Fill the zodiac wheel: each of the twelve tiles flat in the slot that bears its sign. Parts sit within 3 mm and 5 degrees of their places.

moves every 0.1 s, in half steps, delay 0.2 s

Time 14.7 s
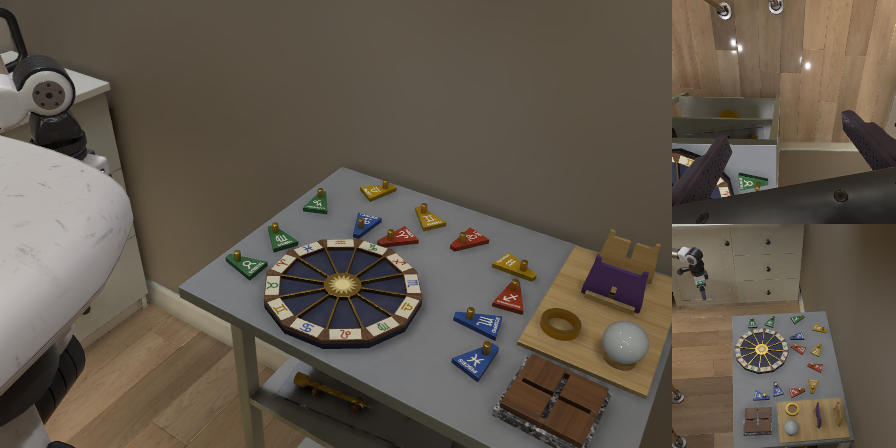C534 R409633438500600501406500533110e337594387

hold
B504500500
B515499500
B530498500
B545498500
B556497500
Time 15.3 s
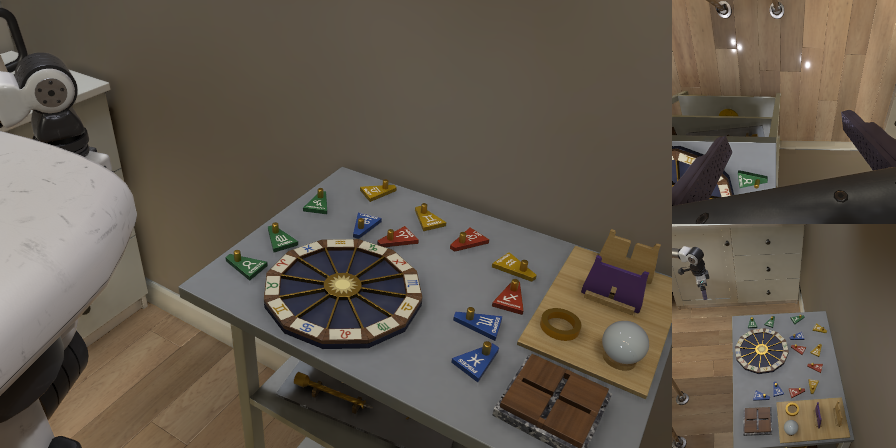C534 R410633441500600501406500533110e338594388

B563497500
B564497500
B561497499
B554497499
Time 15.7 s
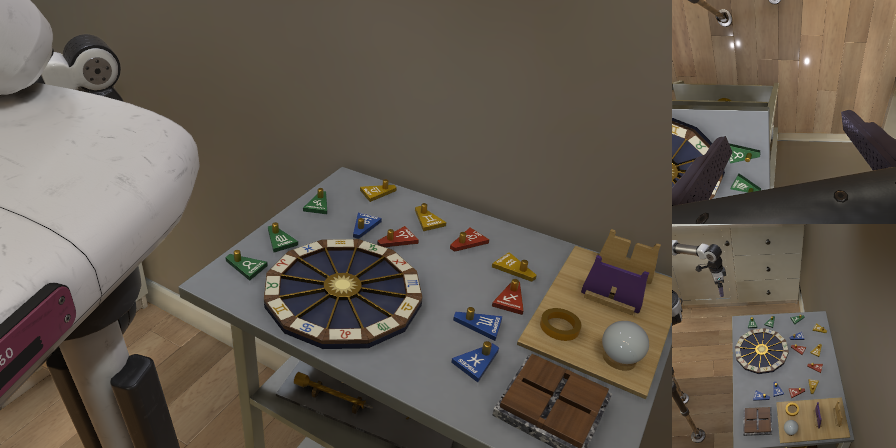C534 R419633462500600501406500533110e346594407

B543497500
B529498500
B513499500
hold
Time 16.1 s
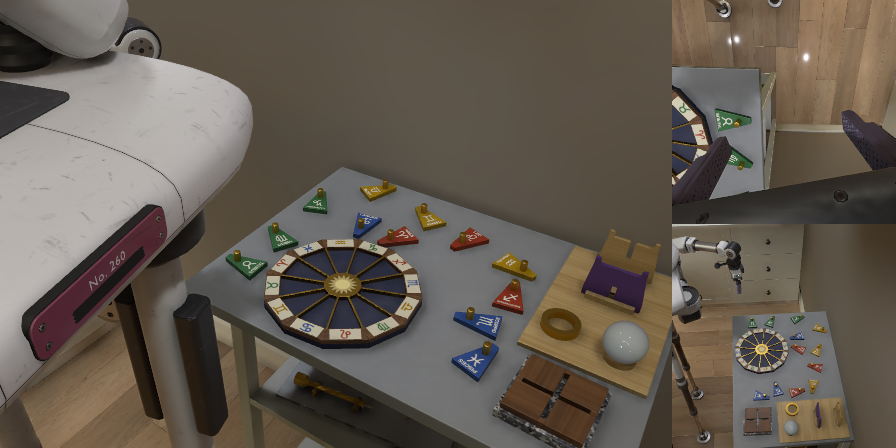C534 R427633482500600500406500533110e354594428

hold
hold
hold
hold
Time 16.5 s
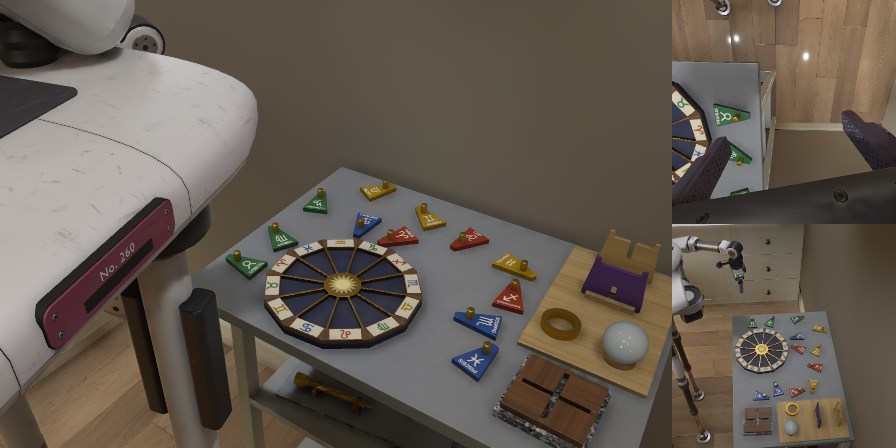C534 R428633483500600501406500533110e356594431

hold
R515502509500496500460
R533504522501494502460
R557508538504488502460
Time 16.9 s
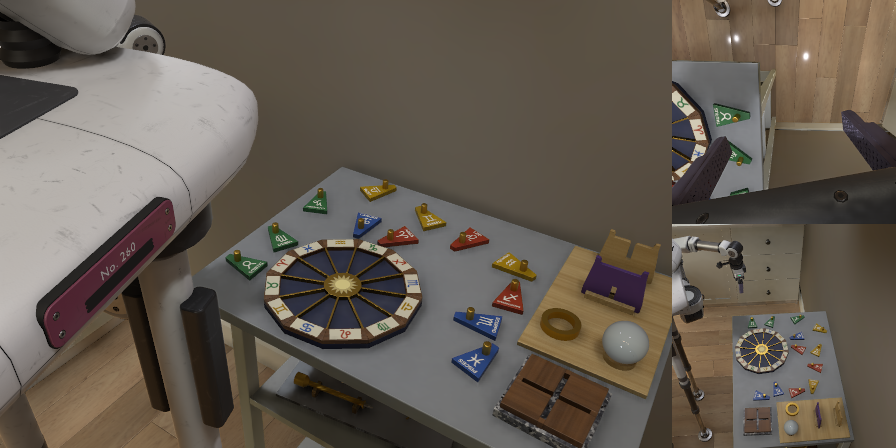C534 R428633483500600501406500533110e356594431

R577512550506484501500
R593516561506482501500e556490607
R601518567506480501460e568502618
R605522569506478501460e576518621
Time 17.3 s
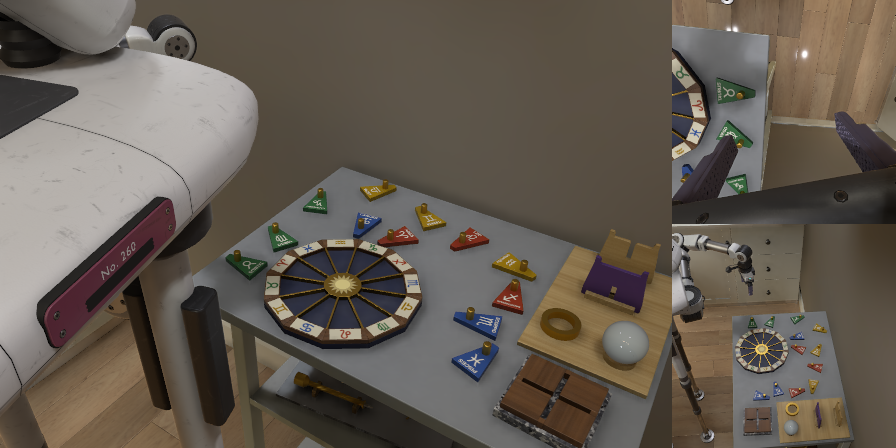C534 R440635491499600503403498524090e362589442

R604524567507478502460e582510606
R603526566507480499473
R600526566507480499500e590512584
R597528565507480499500e590528582
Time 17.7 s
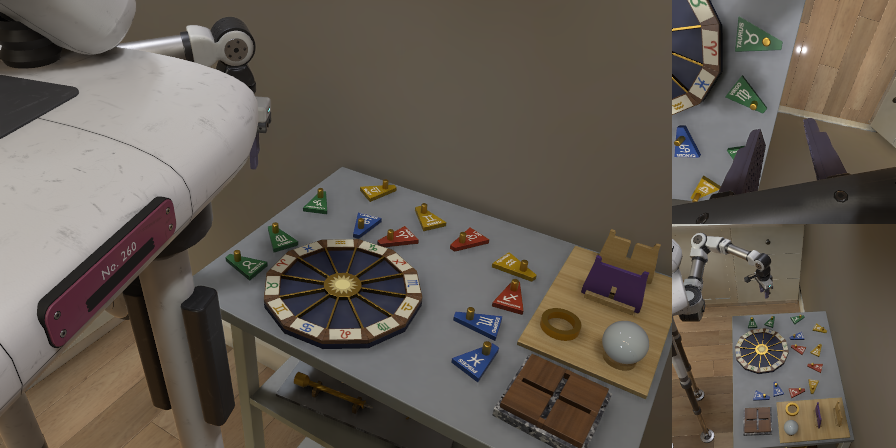C534 R461639504497600506401497510033e377590465

R596530564507480499500e592526572
R593532563507480499500
R592530562507482499500
R591530560507482499500
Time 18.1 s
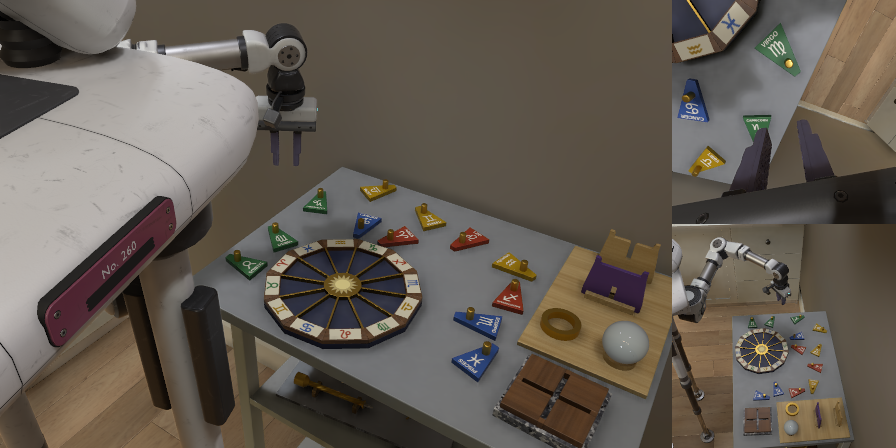C534 R481645517497600509400497496027e395594481

R588532557507482499500
R584532555507482499500
R581534555507484499500
R578534555506484498500
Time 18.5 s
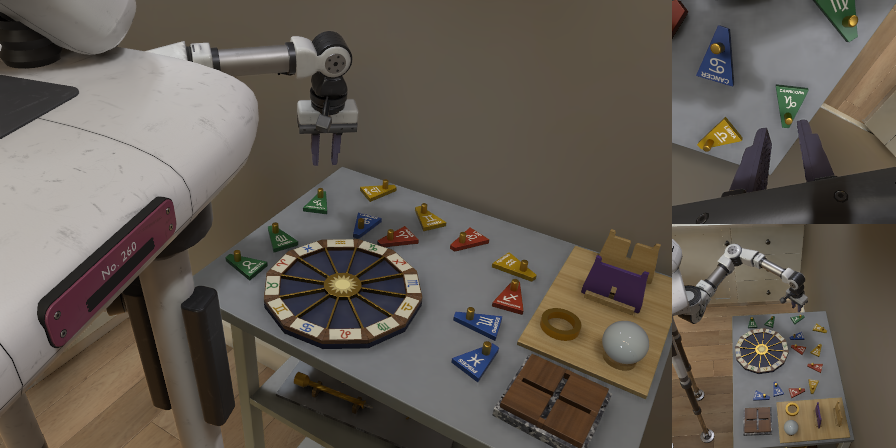C534 R499651528495599512402497483027e414596490

R576534552506486498500
R570534548506486498500
R568536545506486498500
R561538543504488499500
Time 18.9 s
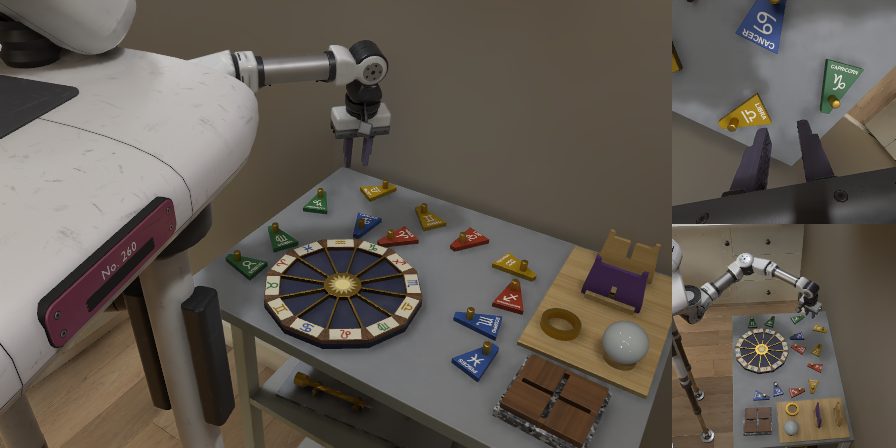C534 R515658539494599515404499472027e433600495

R556536540504490499500
R544532531504492499500
R531526522504494499500
R514518511502496499500
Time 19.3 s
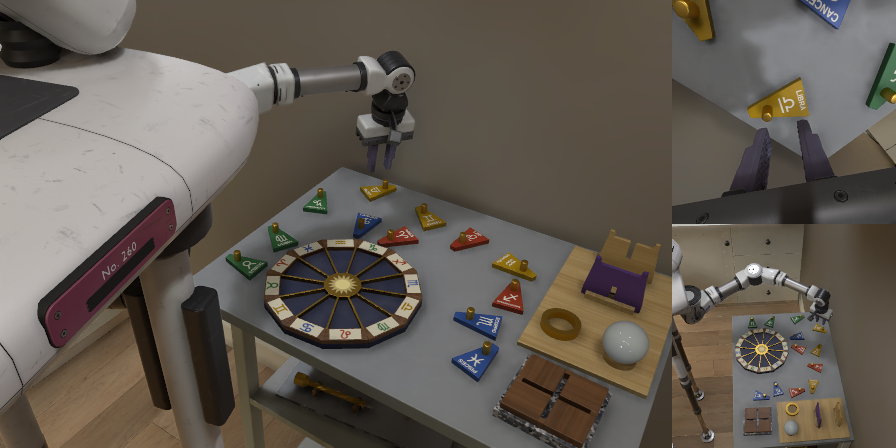C534 R528665546494598517407500464027e449606495

R507508505
R501504504
hold
R500500500
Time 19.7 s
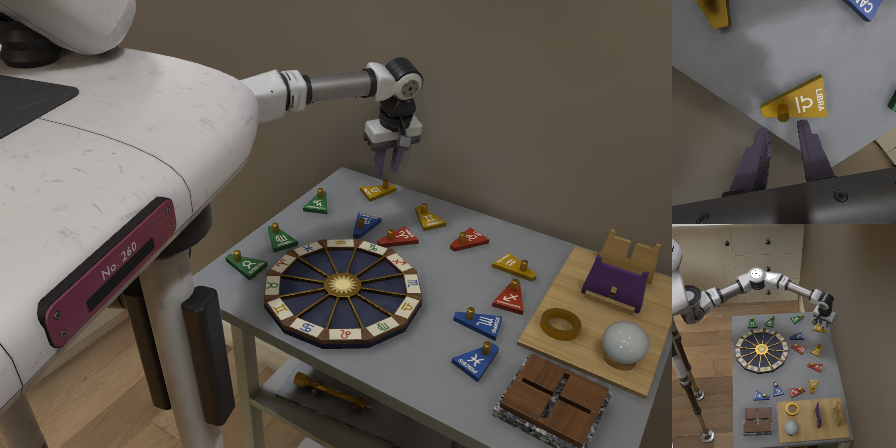C534 R531668549494598517408501462027e455609495

hold
hold
hold
R500524497
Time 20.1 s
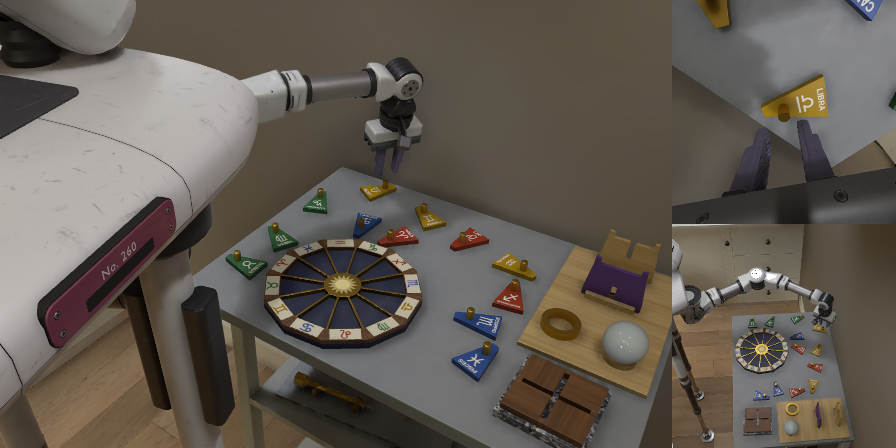C534 R531668549494598517408501462027e455609495

R501544494500498500500
R499550496
R499534498
R500518500
hold
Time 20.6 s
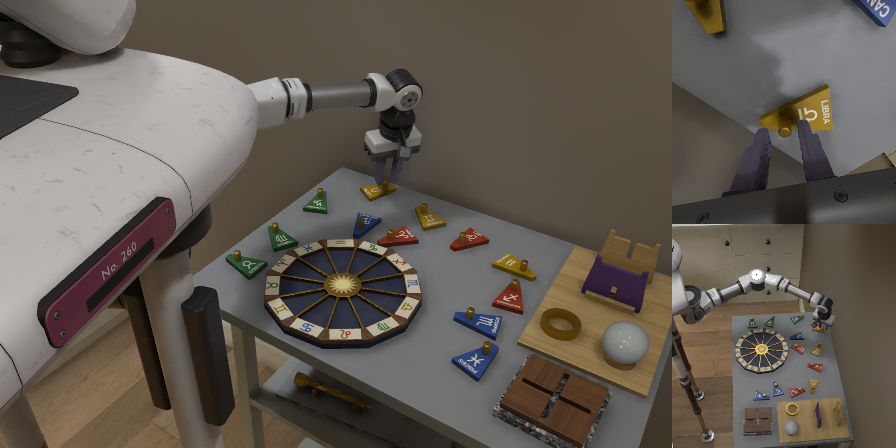C534 R531675548494598517408501461027e454612495

R500500500
R499500498500500500473
hold
hold
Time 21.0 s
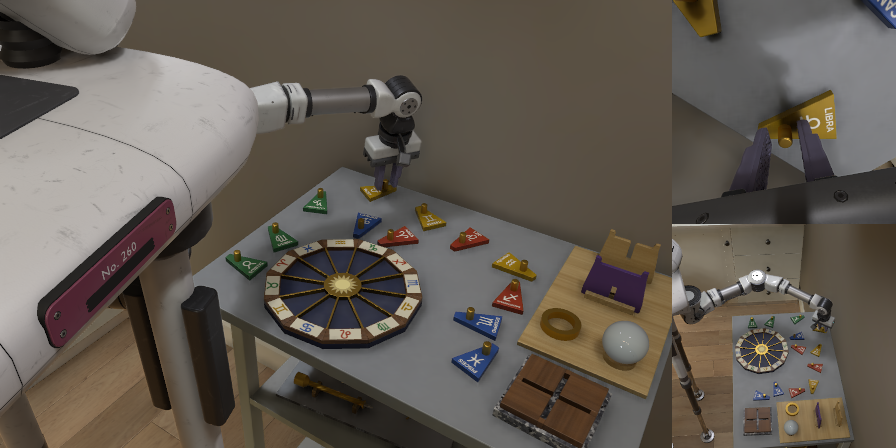C534 R531677548494598517408501461027e454613496

hold
hold
hold
hold
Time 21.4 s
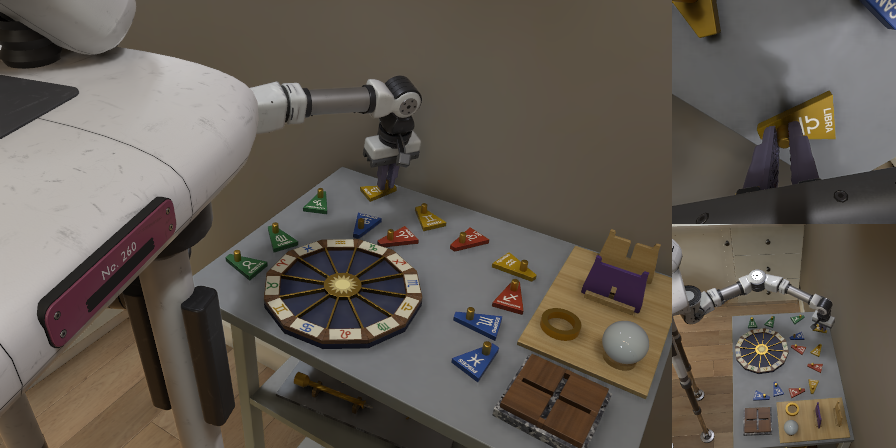C534 R531677548494598517408501461012e454613496

hold
R501470502
R500440497500498500500
R498428481500488500500
R493442459500474500500
R491464432500452500500
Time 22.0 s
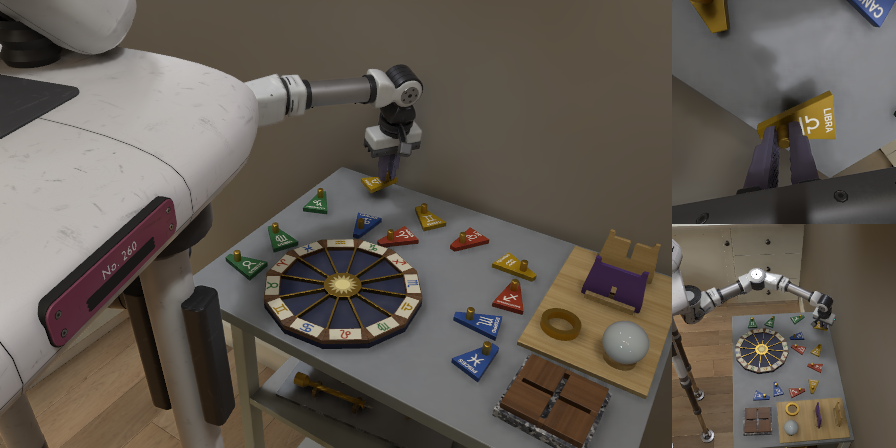C534 R531670547494598517408501460012e454610495

R488480406500434500500
R486490382499420498500
R483490369499410498500
R483494362499406498500
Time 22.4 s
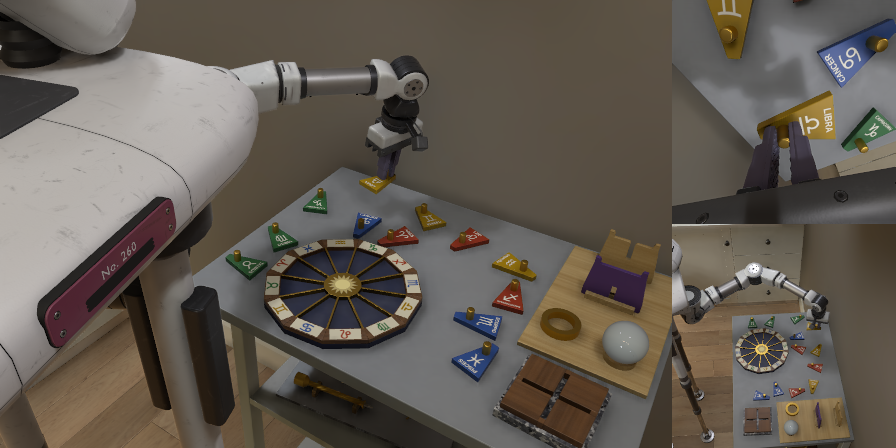C534 R528663533488598515428501431012e451604495

R483496362497406500500
R484500361497406500500
R485500362497404500500
R487504361496404498500
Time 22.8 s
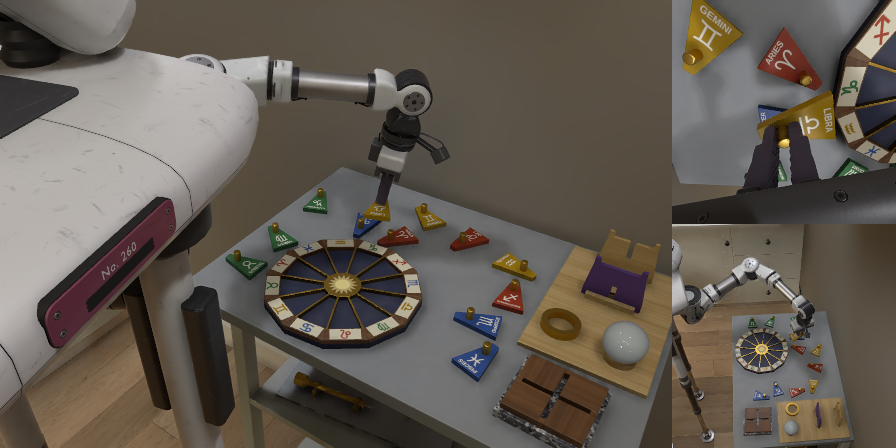C534 R525661506483598504484502401012e445599494

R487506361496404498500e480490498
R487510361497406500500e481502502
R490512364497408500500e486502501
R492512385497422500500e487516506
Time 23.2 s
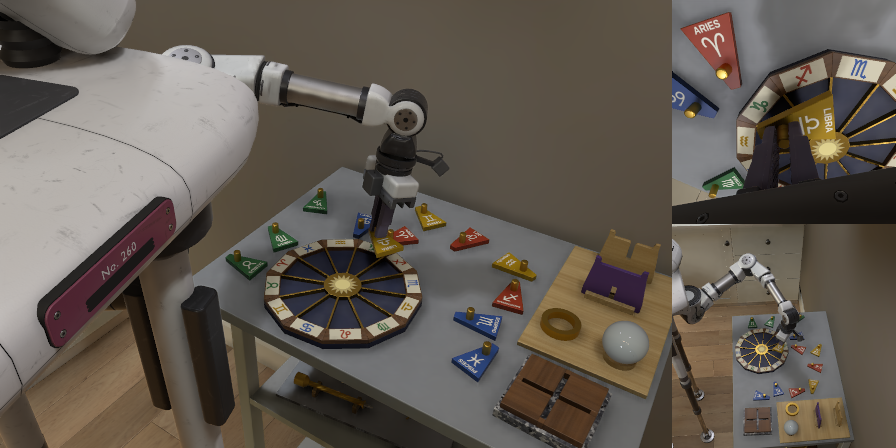C534 R522662478484598492547500412012e442595493

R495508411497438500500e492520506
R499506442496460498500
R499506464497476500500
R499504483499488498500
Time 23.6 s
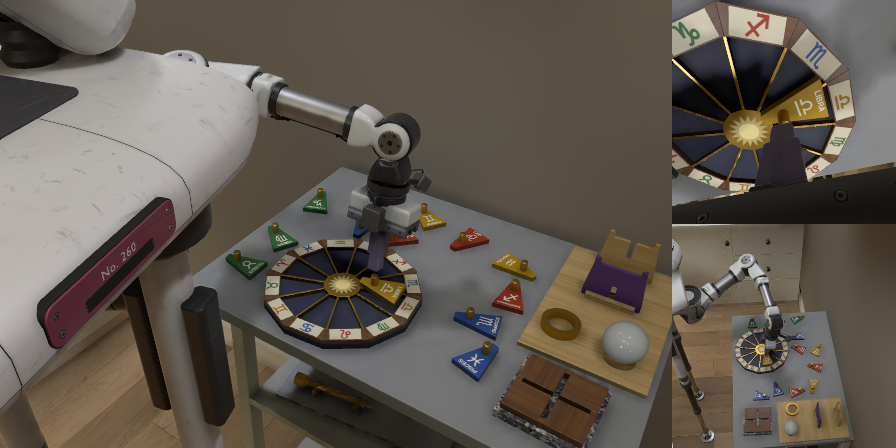C534 R520664457490598485584500446000e439597494

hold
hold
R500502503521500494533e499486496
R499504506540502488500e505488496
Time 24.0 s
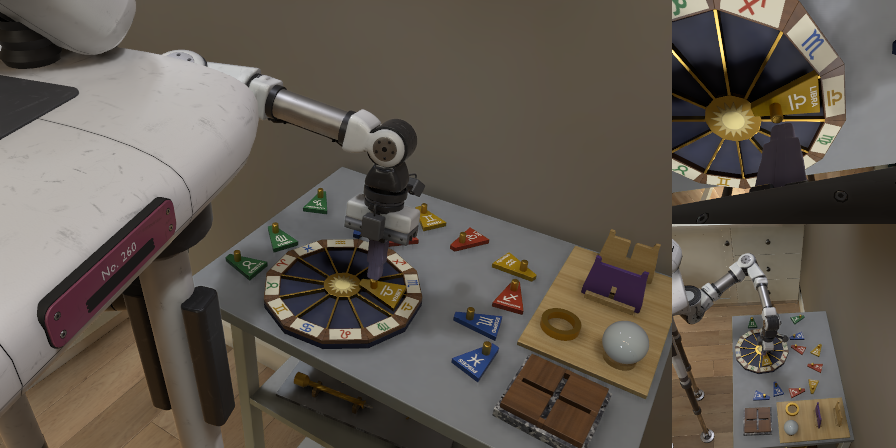C534 R519665454492598483588499452000e439597494

R498504507548502486500e511502501
R499504508544502487500e516502500
R501504507531500490500
R501506504519500495500
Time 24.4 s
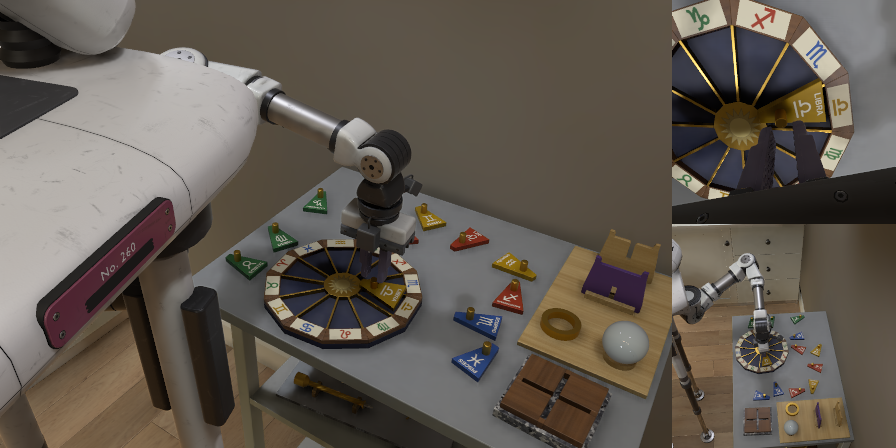C534 R519665455500600508588504452026e440596493

R500516503509500498500
R499526506
R501530507
R501524504500500500467
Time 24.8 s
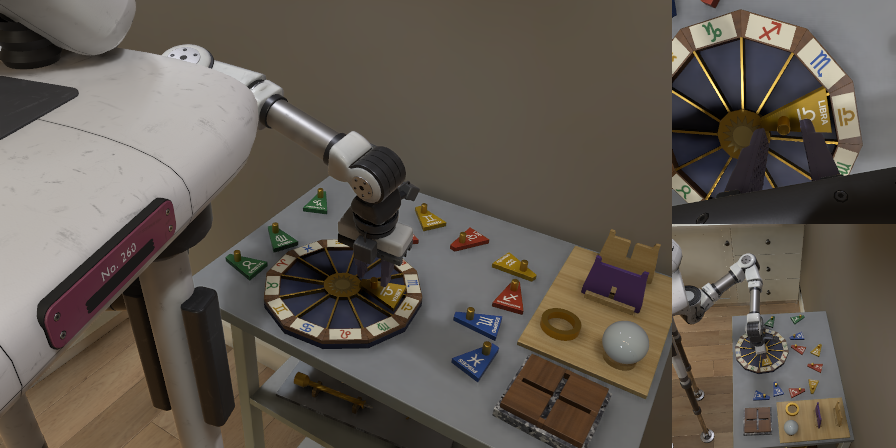C534 R519668456504598521588507453033e442594493

R501514502
hold
hold
hold
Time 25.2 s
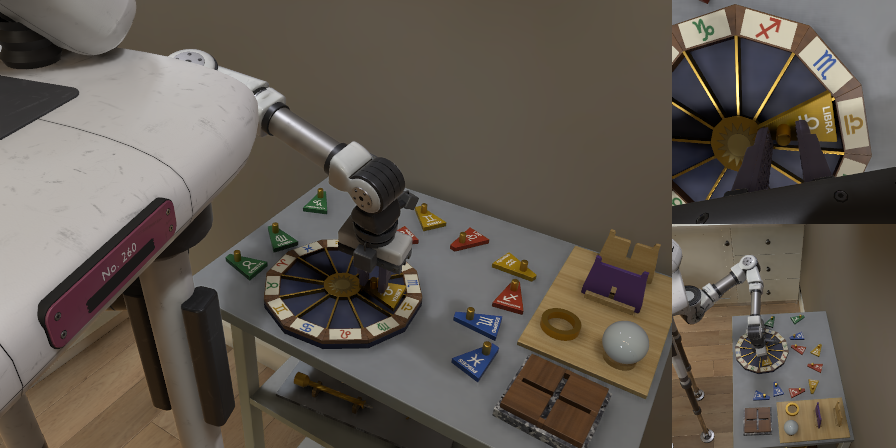C534 R519672457504598521588507453018e443596493

hold
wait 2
R500468500
R500440500497500500500e483498501
R501444494488500502500e483528511
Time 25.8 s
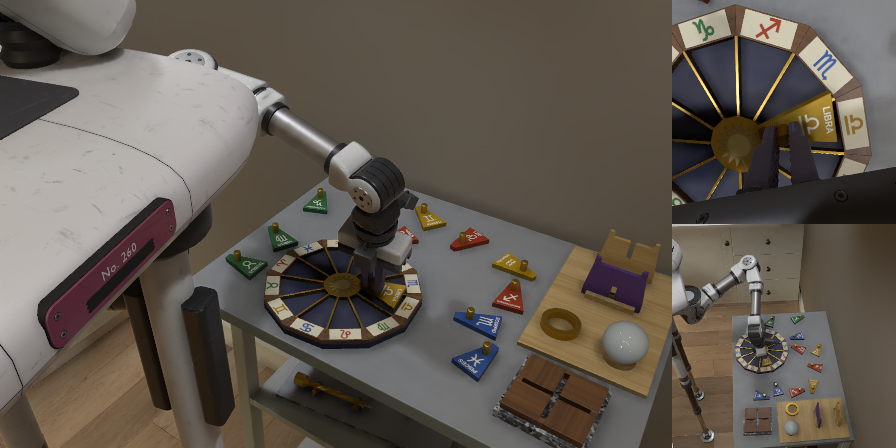C534 R519672457504598521588507453012e443596493

R498476488478500505500e487548516
R500500487474500506500
R498506488475500505500
R498508491483500504500
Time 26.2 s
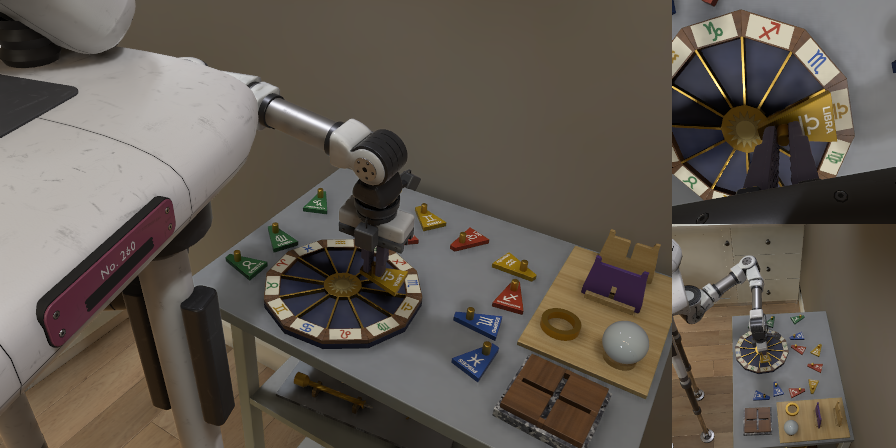C534 R519663456502599511588504452012e440600495

R498506494490500503500
R500504497496500501500
R500502497497500500500
hold
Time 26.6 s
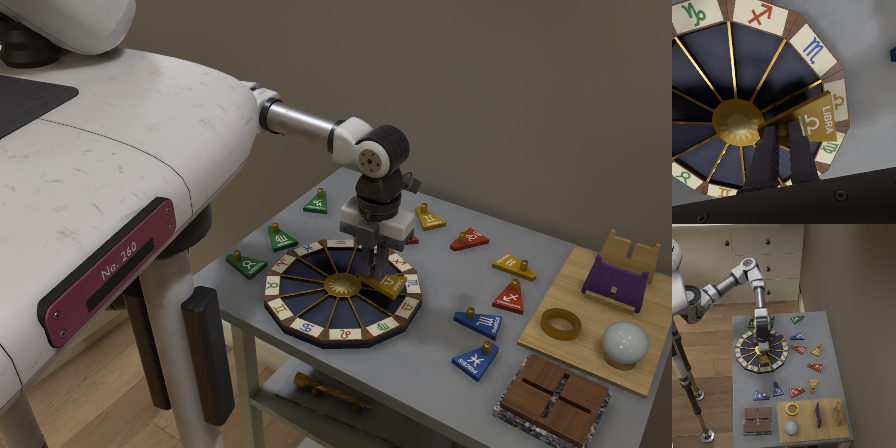C534 R519664454499600500588501452012e439605496

hold
hold
R501524502
R500544503503500500500
R501544502
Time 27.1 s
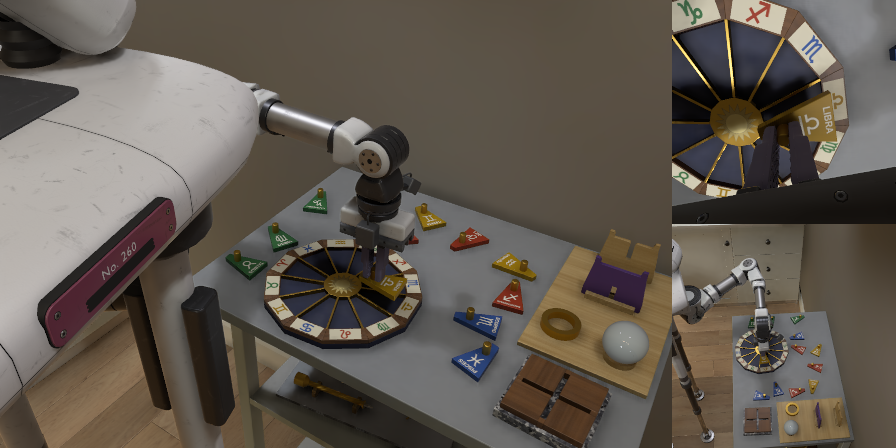C534 R519664454500600499588500452012e439606496

R500524500
R500516500
R500516500
R500512500
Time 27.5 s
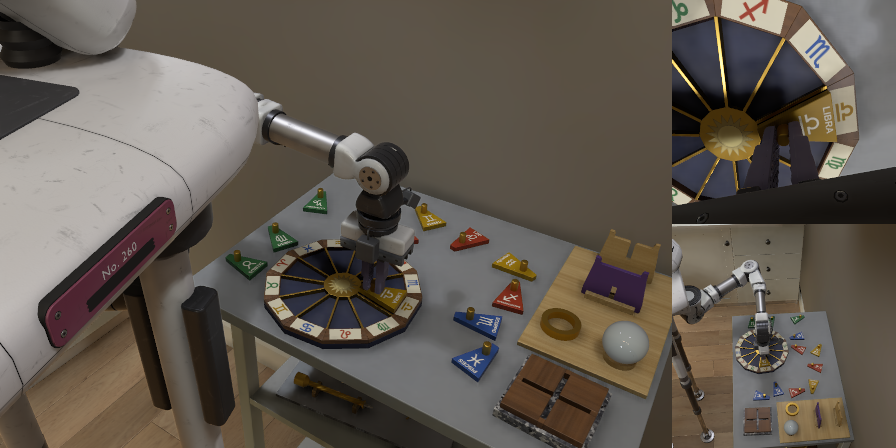C534 R519672454499600500588501452012e440608496

hold
hold
R500500500500500500516
hold
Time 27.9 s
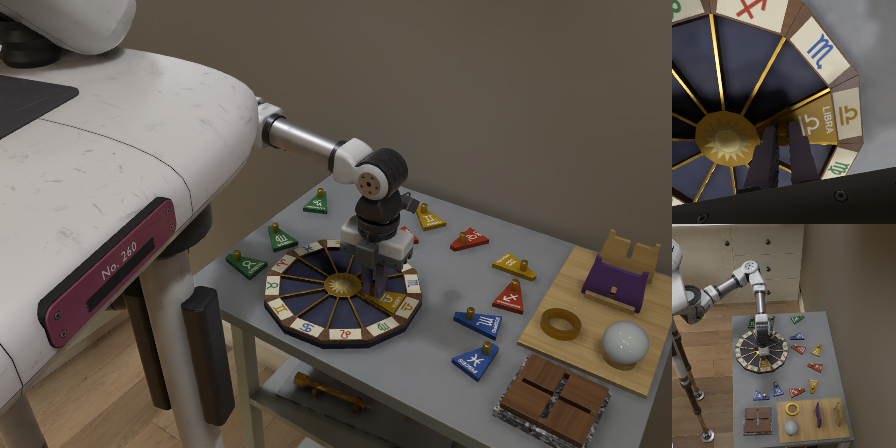C534 R519674454500600500588500452012e439609497

hold
hold
hold
hold
hold
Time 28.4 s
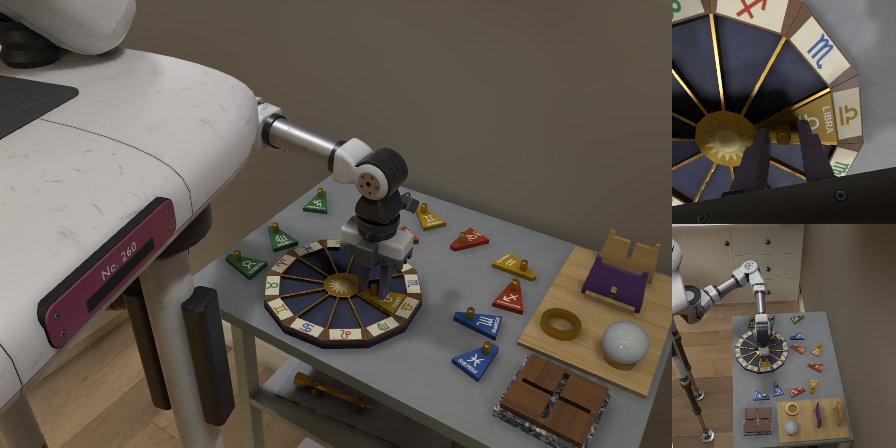C534 R519674454500600500588500452028e439609497

hold
R500480500
R503460500
R517454505500502500500
R534466511500504500500
R563478521500508500500
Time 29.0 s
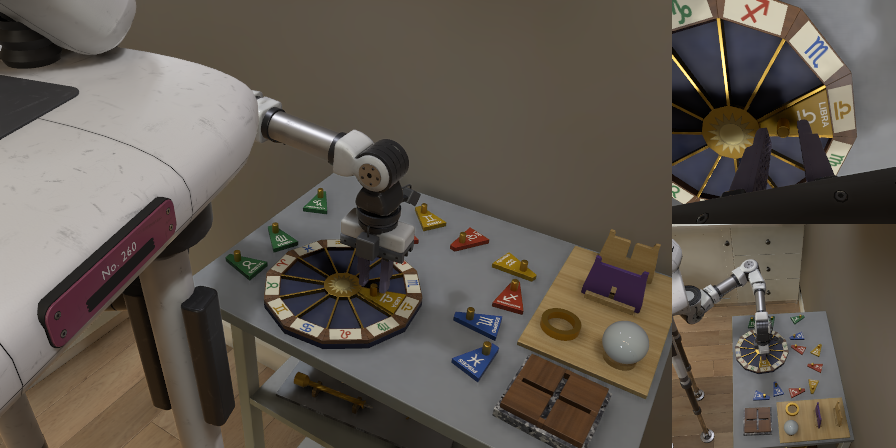C534 R519669454500600500588500452028e439607496

R584486527500512500500
R602490533500514500500
R613494537500516500500
R618498538500516500500
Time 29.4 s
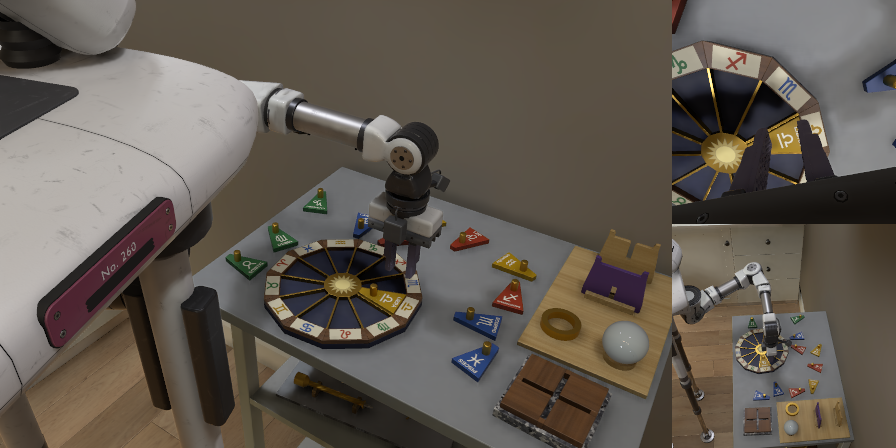C534 R533664458499600500584500446028e448605495

R620502536502516499500
R620508536500516497500
R620512539500516497500
R620518539500516497500
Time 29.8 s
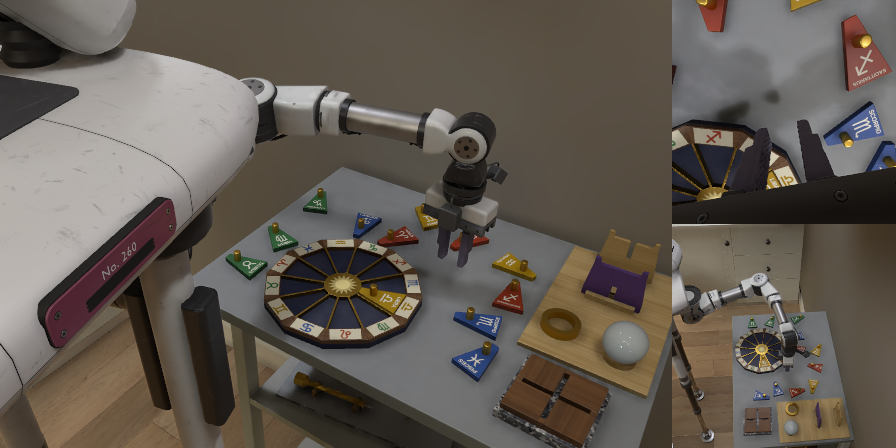C534 R556664465499600499578500437028e467607491

R618520538502516499500
R601522531502514499500
R580518525503512497500
R552514519
